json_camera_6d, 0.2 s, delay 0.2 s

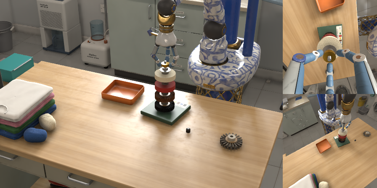R 105 -136 1857, 2 85 52, 95 -17 25, 41, tips 0 -29 146, 25 15 146, -25 14 146. Base. Camera 1105, -2 -86 -52
{"arm": {"position": [0.105, -0.136, 1.857], "rotation": [-0.303, -0.491, 0.817, 0.953, -0.172, 0.250], "gripper": 0.041, "thumb": [0.000, -0.029, 0.146], "index": [0.025, 0.015, 0.146], "middle": [-0.025, 0.014, 0.146]}, "base": [0.000, 0.000, 0.000]}

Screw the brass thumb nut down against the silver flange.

{"arm": {"position": [0.105, -0.136, 1.857], "rotation": [-0.664, -0.378, 0.645, 0.747, -0.356, 0.561], "gripper": 0.020, "thumb": [0.000, -0.018, 0.143], "index": [0.012, 0.007, 0.141], "middle": [-0.011, 0.007, 0.141]}, "base": [0.000, 0.000, 0.000]}
